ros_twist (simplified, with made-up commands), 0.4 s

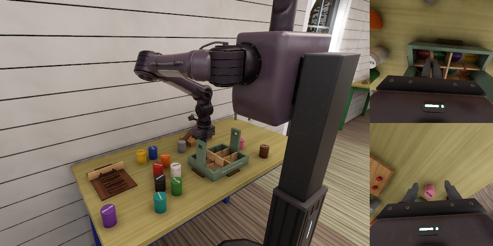R 377 -287 153, 0 0 -100, -67 -75 0, 68. L 331 60 77, 0 0 -100, 0 -100 0, 5. Base. Camera -340 669 575, 75 -55 -37, -60 -80 0

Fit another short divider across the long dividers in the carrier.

right_twist: {linear: {x: 0.000, y: 0.000, z: 0.000}, angular: {x: 0.00, y: 0.00, z: 0.00}}
right_gripper: {position: 0.068}
left_twist: {linear: {x: 0.003, y: 0.000, z: -0.025}, angular: {x: 0.01, y: 0.00, z: 0.02}}
left_gripper: {position: 0.000}
cmd_vel: {linear: {x: 0.000, y: 0.000}, angular: {z: 0.000}}
